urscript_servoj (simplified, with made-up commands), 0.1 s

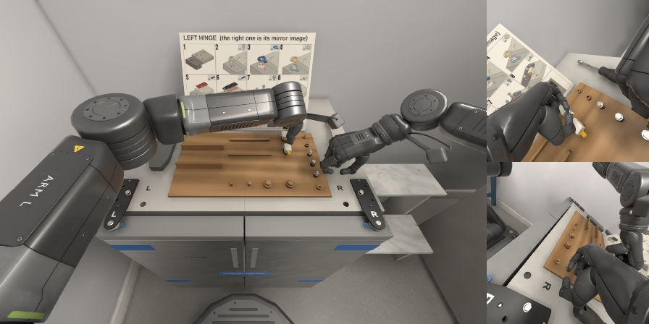R joints 104 64 -105 97 131 -63 -69, 449 -247 44, -1 8 -100, 0 100 8, 8, tips 17 31 106, 18 63 108, 7 43 74, -10 40 66, -21 39 59. L joints 97 -1 -94 73 56 -62 61, 579 -152 55, 8 -4 -100, -91 40 -9, 1, tips 18 -34 106, 19 -56 108, 7 -45 64, -10 -42 58, -22 -41 52. Torso joints 222. Base. Head 0 43. Camera 130 -3 465, 65 0 -76, 0 -100 0
right: servoj([1.8162, 1.1154, -1.8282, 1.6997, 2.2904, -1.1010, -1.2112])
right: rq_move(235)
right: set_thumb([0.017, 0.031, 0.106])
right: set_index([0.018, 0.063, 0.108])
right: set_middle([0.007, 0.043, 0.074])
right: set_ring([-0.010, 0.040, 0.066])
right: set_little([-0.021, 0.039, 0.059])
left: servoj([1.6866, -0.0158, -1.6333, 1.2743, 0.9704, -1.0751, 1.0563])
left: rq_move(251)
left: set_thumb([0.018, -0.034, 0.106])
left: set_index([0.019, -0.056, 0.108])
left: set_middle([0.007, -0.045, 0.064])
left: set_ring([-0.010, -0.042, 0.058])
left: set_little([-0.022, -0.041, 0.052])
set_torso([0.222])
set_base([0.000, 0.000, 0.0000])
set_head([0.0014, 0.7515])

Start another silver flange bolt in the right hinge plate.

right: servoj([1.7866, 1.0205, -1.8171, 1.6583, 2.2985, -1.0617, -1.2084])
right: rq_move(234)
right: set_ring([-0.010, 0.040, 0.065])
left: servoj([1.7036, 0.1495, -1.6566, 1.5151, 0.9182, -1.1568, 1.2126])
left: rq_move(255)
left: set_thumb([0.019, -0.041, 0.103])
left: set_index([0.020, -0.049, 0.104])
left: set_ring([-0.011, -0.042, 0.057])
left: set_little([-0.021, -0.042, 0.052])
set_torso([0.224])
